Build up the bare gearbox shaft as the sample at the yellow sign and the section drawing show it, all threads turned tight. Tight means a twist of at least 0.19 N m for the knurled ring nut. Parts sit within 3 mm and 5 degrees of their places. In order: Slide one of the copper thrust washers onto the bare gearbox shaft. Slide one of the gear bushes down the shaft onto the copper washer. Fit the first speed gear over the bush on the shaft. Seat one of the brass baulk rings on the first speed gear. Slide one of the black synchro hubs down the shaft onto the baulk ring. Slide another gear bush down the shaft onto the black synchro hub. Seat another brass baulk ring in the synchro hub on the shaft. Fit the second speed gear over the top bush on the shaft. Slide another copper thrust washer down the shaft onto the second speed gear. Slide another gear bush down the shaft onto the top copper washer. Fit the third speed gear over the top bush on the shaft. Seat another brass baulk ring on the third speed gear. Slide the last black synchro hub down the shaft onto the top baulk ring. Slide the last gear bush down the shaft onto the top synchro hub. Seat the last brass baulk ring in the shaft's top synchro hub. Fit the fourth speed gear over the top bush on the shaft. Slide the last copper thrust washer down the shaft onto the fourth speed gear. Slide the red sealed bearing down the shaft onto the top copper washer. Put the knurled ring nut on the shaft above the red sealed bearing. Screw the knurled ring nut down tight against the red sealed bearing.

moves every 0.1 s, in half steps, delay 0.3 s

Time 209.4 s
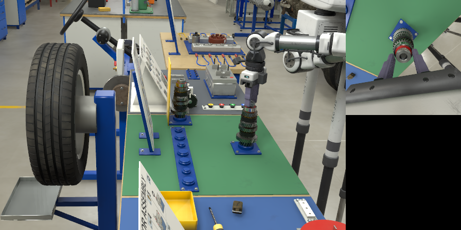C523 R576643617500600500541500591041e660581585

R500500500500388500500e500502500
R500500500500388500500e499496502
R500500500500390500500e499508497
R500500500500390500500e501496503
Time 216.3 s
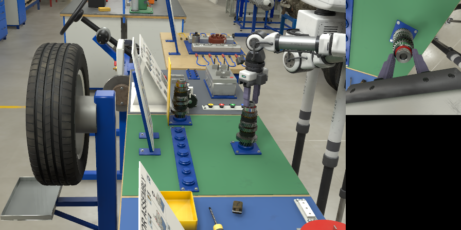C523 R576643617500600500566500575041e659580585

R500500500500388500500e502500501
R500500500500390500500e499496502
R500500500500390500500e499498502
R500500500500388500500e501496503
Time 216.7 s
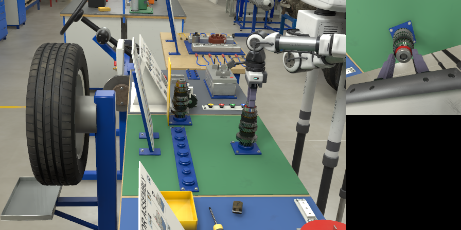C523 R576643617500600500483500598041e660580585

R500500500500388500500e499498502
R500500500500390500500e497508497
R500500500500406500500e497510497
R500500500500430500500
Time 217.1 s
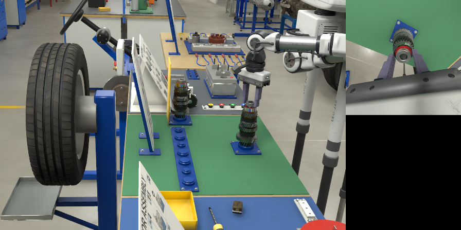C523 R576643617499600500418499557041e660580585

R500500500500460500500
R500500500500484500500
R500500500501496498500
R500500500501500498488
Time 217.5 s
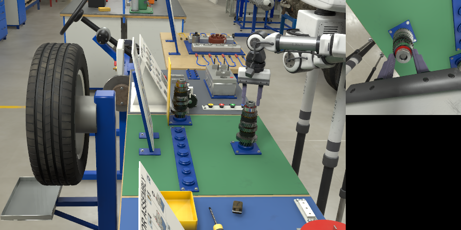C523 R576643617499600500401499510041e660580585

hold
hold
hold
hold
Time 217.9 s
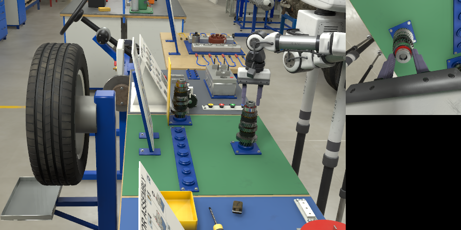C523 R576643617500600500400500507041e660579585

hold
R500500500500502500500
R500500500499536502495
R500500500499578502500
R500500500500604500500
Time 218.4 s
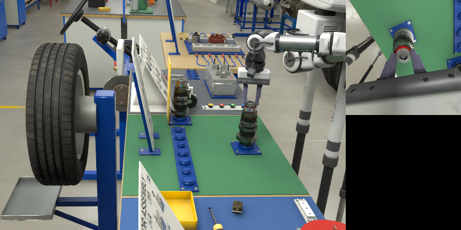C523 R576643617500600500400500507033e660579585

R500500500500610500500
R500500500500610500500
R500500500500612500500
R500500500500612500500
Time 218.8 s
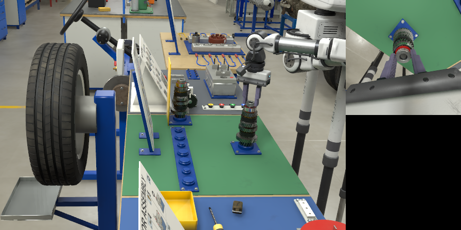C523 R576643617500600500419500558033e659585583

R500500500500612500500
R500500500502610501500e495520496
R500500500502610501500
R500500500500612500500e500498500
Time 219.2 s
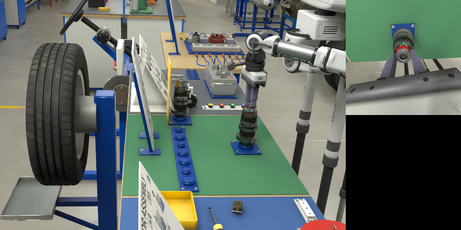C523 R576643617500600500494500600033e656598579

R501500498500612500500e502498501
R501500498500610500500e505486504
R501500498500610500500e502498501
R501500498500612500500e500502500
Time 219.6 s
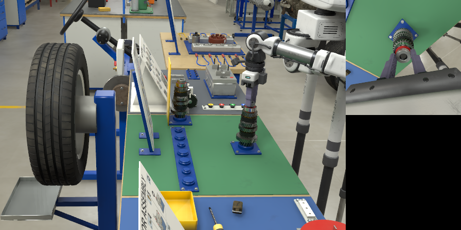C523 R576643617500600500559500581033e655599579

R501500498500612500500e500500500
R501500498500612500500e496508498
R501500498500610500500e502496501
R501500498500610500500e500502500
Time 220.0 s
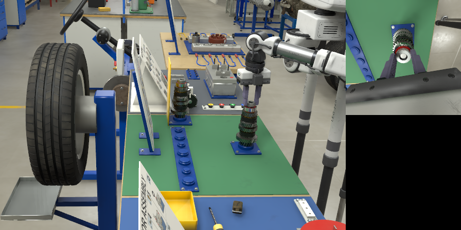C523 R576643617500600500599500515033e656599579

R501500498500612500500e502496501
R499500497500612500500e498502499
R499500497499612502500e503490503
R499500497499610502500e504498502
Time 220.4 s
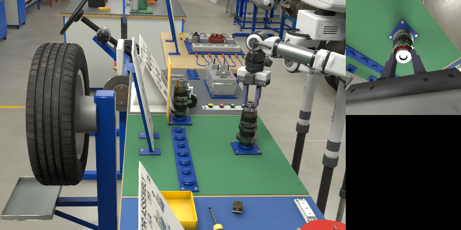C523 R576643617501600500574500432033e656599579

R499500497500610500500
R499500497500594500500
R498500499500572500500
R498500499499542502500e496512498
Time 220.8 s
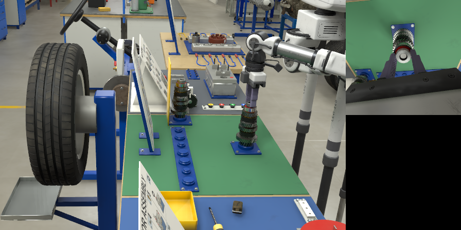C523 R576643617500600500514500401033e656598579

hold
hold
R499500497500500500510
R499500497500500500508
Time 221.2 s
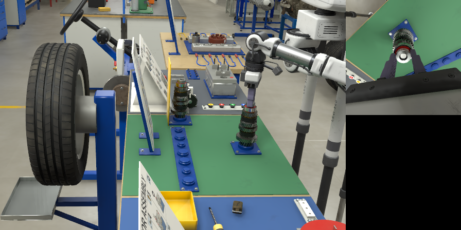C523 R576643617500600500470500405033e654604578

hold
R500500500
R500500500500496500500
R500498500500464500500
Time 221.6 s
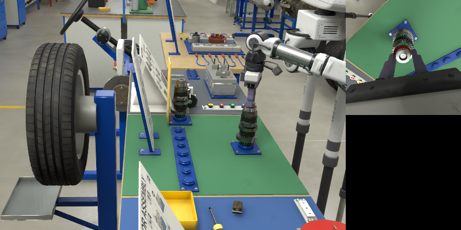C523 R576643617500600500469500405043e654604578

R500500500500422500500
R502500501500396500500
R502500501500388500500e514452512
R499500502500388500500
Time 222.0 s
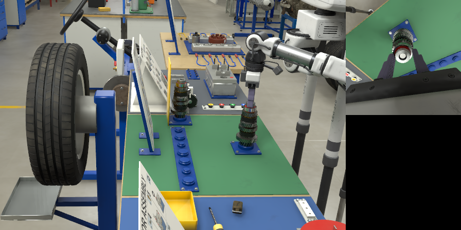C523 R576643617500600500486500401041e655603578

R499500502500388500500
R500500500500388500500e513448516
R500500500502388501500
R500500500500390500500
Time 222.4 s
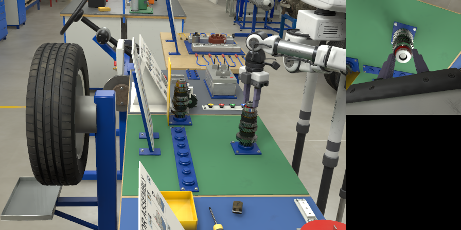C523 R576643617500600500560499420041e657593580

R500500500500390500500e508460516
R500500500500390500500e505482509
R500500500500388500500e501496503
R500500500500388500500e503502499
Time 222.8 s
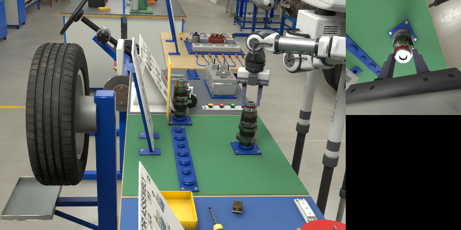C523 R576643617501600500599499486041e659583584

R500500500500388500500e502510496
R500500500500390500500e500502500
R500500500500390500500e501504498
R500500500500388500500e503494503
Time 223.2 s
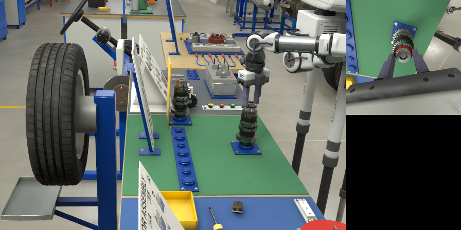C523 R576643617500600500579500561041e659580585

R500500500500388500500e502502501
R500500500500388500500e500494504
R500500500500388500500e500502500
R500500500500388500500e502498501
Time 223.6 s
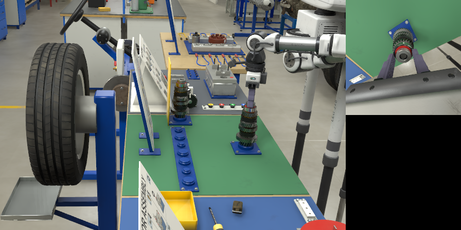C523 R576643617500600500512500599041e660581585

R500500500500390500500e499508497
R500500500498390499500e500496500
R500500500498390499500e497504497
R500500500500406500500
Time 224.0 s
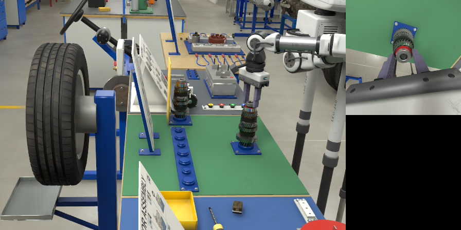C523 R576643617500600500430499572041e660581585

R500500500500428500500e502488505
R500500500500458500500
hold
hold
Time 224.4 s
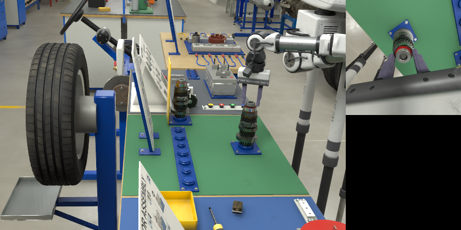C523 R576643617500600500401500513041e660579585

R500500500500500500487
hold
hold
hold
R500500500500504500500
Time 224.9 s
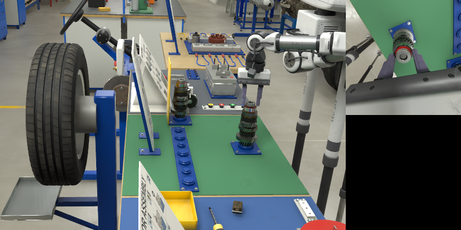C523 R576643617499600500400500506041e660579586

R500500500500536500500
R500500500500578500500
R500500500500604500500
R500500500500610500500
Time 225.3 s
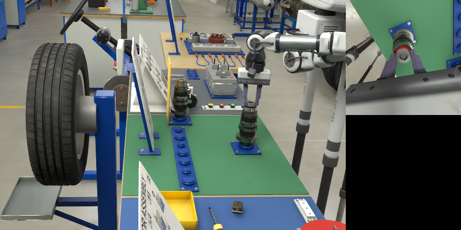C523 R576643617500600500400500506033e660579586

R500500500500610500500
R500500500500612500500
R500500500500612500500
R500500500500612500500
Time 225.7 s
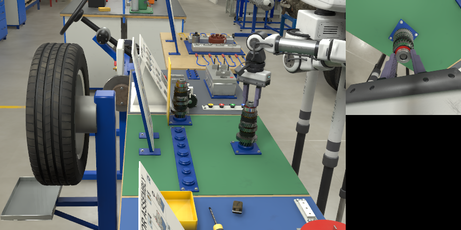C523 R576643617500600500424500565033e659587582

R500500500500610500500e494524493
R501500498500610500500e499510497
R501500498500612500500e500502500
R501500498500612500500e502498501
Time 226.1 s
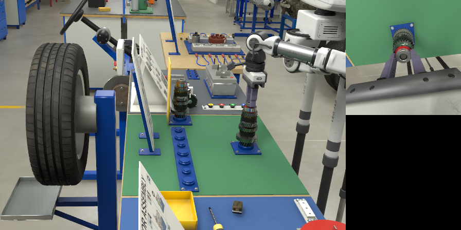C523 R576643617500600500493500600033e656597579

R501500498500612500500e498504499
R501500498500610500500e502496501
R501500498500610500500e498504499
R501500498500610500500e502496501
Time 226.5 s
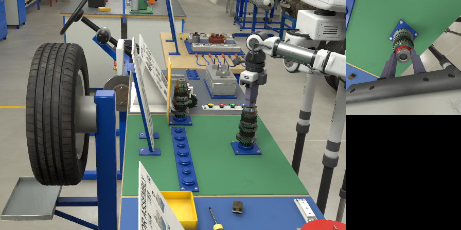C523 R576643617500600500566500575033e656599579

R501500498500612500500e500500500
R501500498500612500500e500500500
R499500497500612500500e500496500
R499500497499612502500
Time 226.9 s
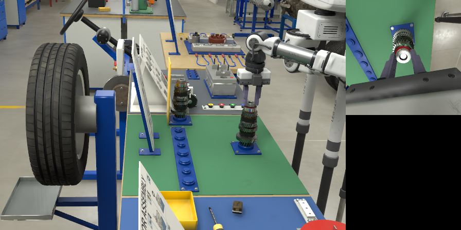C523 R576644617500600500600500496033e656599579

R499500497499610502500e502498501
R499500497499610502500e499500502
R499500497500610500500
R499500497500610500500
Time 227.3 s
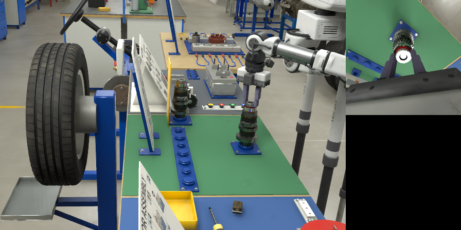C523 R576644617500600500574500433033e655600578

R499500497499594502500
R498500499499572502500
R498500499499542502500
hold
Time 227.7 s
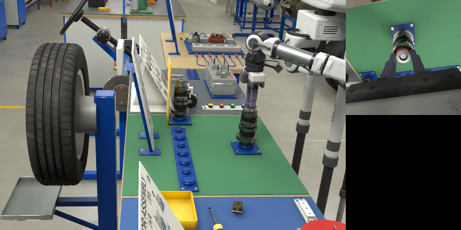C523 R576644617501600500505500400033e654604578

hold
R498500499500500500510
R498500499500500500508
hold
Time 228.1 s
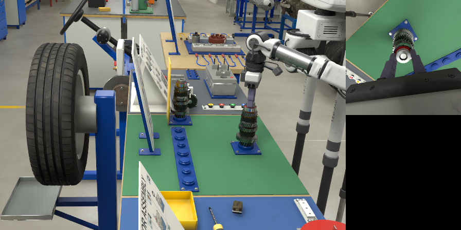C523 R576644617500600500471500404033e653608577

hold
R500500500500496500500
R502500501500464500500
R502500501500422500500e517458507
